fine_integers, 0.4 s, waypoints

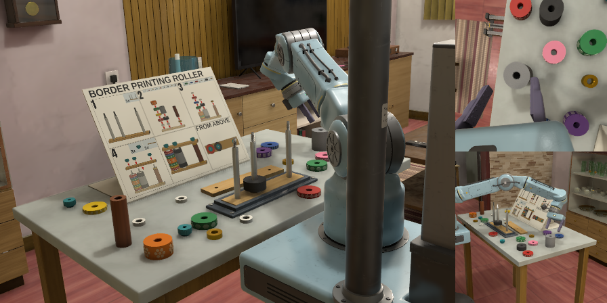R 531 -440 105, -54 -19 -82, -34 94 1, 68. Base. Camera -436 779 489, 71 -64 -30, -68 -73 -5
53126,-44014,10528,4448,-24947,1294,6826,0,0,0

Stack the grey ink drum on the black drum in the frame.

53494,-44138,10402,4557,-24930,1329,6825,6,12,0
